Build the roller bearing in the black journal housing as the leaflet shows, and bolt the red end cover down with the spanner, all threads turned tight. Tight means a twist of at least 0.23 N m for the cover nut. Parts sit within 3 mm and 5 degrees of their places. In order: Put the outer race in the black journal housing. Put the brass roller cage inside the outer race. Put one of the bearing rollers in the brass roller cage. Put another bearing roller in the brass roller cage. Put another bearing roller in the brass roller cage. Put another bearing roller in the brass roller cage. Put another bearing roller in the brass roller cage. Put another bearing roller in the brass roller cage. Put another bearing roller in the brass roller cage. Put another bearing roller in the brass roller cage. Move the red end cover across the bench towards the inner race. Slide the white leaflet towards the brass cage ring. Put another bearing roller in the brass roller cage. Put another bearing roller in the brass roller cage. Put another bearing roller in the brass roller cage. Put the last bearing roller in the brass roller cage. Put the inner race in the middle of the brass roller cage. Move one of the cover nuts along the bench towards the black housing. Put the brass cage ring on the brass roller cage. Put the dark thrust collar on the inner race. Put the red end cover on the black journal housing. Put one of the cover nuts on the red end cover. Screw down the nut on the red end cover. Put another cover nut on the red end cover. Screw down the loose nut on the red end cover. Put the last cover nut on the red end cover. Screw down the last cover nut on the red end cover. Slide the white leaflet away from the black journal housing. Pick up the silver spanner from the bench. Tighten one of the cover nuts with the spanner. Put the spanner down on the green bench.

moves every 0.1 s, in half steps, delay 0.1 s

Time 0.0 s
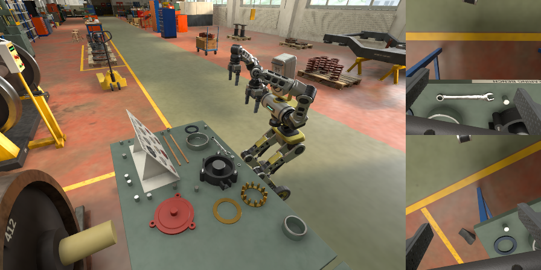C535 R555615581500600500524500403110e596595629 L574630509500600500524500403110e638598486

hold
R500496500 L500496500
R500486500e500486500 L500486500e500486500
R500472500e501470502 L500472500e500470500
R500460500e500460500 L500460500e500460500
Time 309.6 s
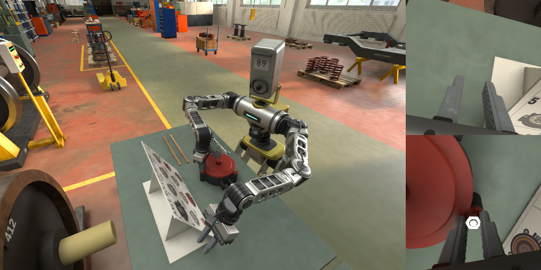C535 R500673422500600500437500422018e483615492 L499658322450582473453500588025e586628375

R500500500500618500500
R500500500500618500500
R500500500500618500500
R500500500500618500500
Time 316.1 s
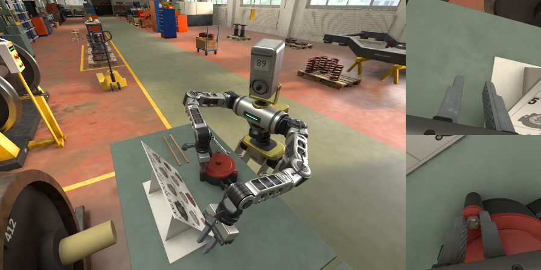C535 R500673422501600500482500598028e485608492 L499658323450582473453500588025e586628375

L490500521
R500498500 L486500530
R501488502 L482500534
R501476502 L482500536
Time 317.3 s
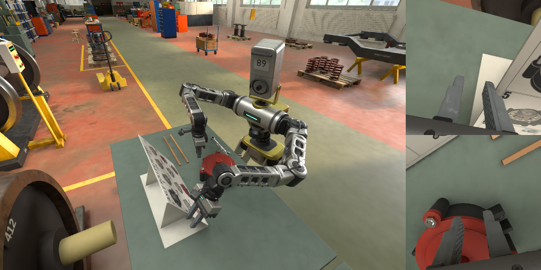C535 R492663446500600499479501598027e477603517 L487658345450582473453500588025e583630376

R461500621e487504624 L481500537
R461498621503496501500 L481500537
R464498622502494499500 L482500534
R464500618500494500500 L482502531
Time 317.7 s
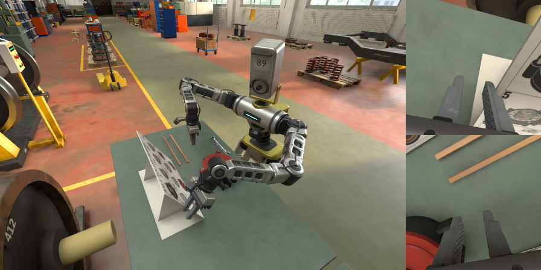C535 R484663473500600500475500597027e475606544 L483658352450582473453500588025e580630377

R466500605501494502500 L489502522
R473500588503496501500 L497500511
R484500556 L499500503
R491500527502498499500 L498500501
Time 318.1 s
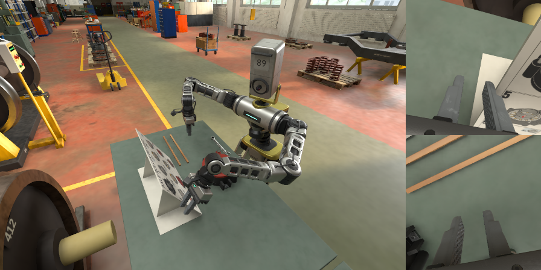C535 R479663491500600500472500596027e480612563 L482658355450582473453500588025e579630378

hold
hold
R498500501
R498500501
L498500501
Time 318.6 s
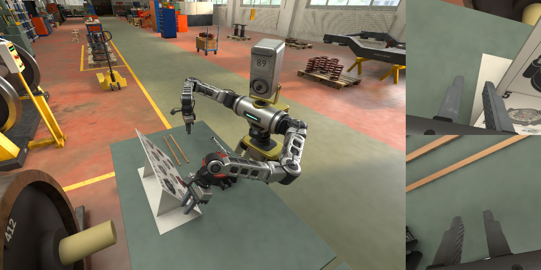C535 R478663492500600500472500596027e481613564 L482658355450582473453500588025e579630378

L496500506
L495500512
L487500522
L481500532
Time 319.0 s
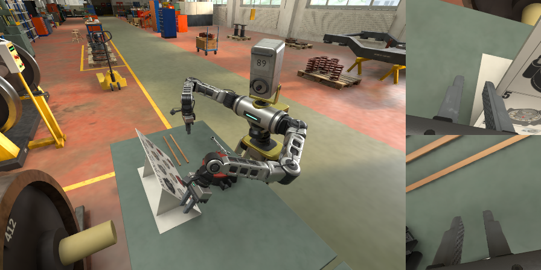C535 R478663492500600500472500596027e481613564 L481658357450582473453500588025e578630379

R500500500 L480500540
L478500540499500503500
L480500540
L480500540500500500500
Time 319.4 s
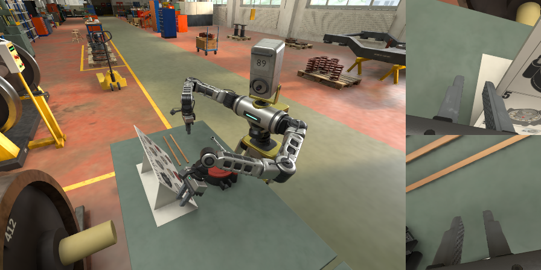C535 R478663492500600500472500596027e481613564 L476658366449581473453500588025e574630381

L478500540
L478500540
L477500539
L479500538
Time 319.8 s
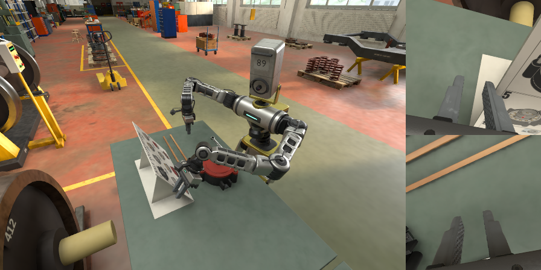C535 R478663492500600500472500596027e481613564 L471658375449582473453500588025e569629385

L482500534
L486500525
L491500514
hold
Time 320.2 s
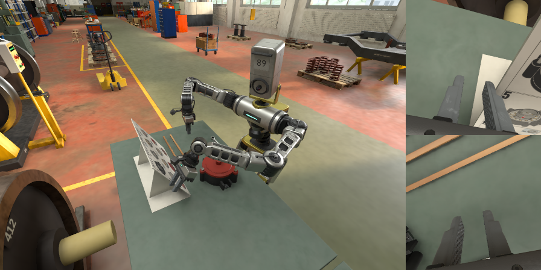C535 R478663492500600500472500596027e481613564 L468658381449582473453500588025e566629387

hold
hold
L498500505
L495500512
L488502524
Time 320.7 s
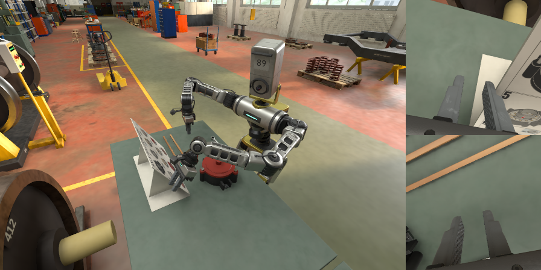C535 R478663492500600500472500596027e481613564 L467658382449582473453500588025e565628388

L482502534
L478500540
L478500540
L478500540
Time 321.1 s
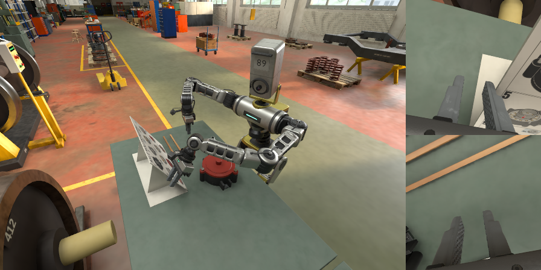C535 R478663492500600500472500596027e481613564 L463658389449582473453500588025e560628393

L480500540
L480500540
L480500540
L478500540502502499500
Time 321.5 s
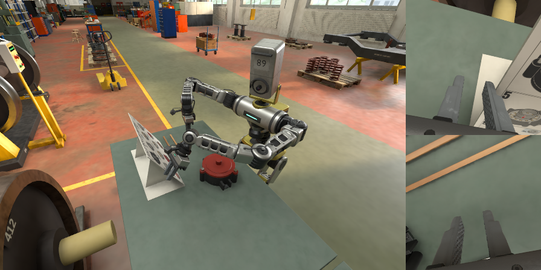C535 R478663492500600500472500596027e481613564 L458658398449582473453500588025e555627399

L477500539
L482500534500500500500
L487500527
L492500515
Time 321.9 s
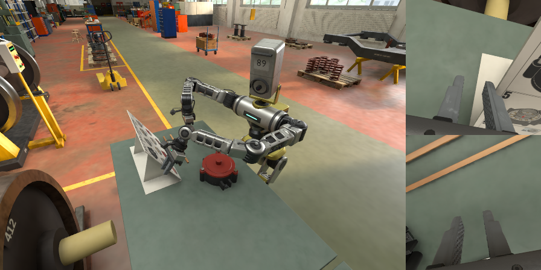C535 R478663492500600500472500596027e481613564 L454658406449582473453500588025e551626405

L498500501
L506500486
L514500475
L517500471
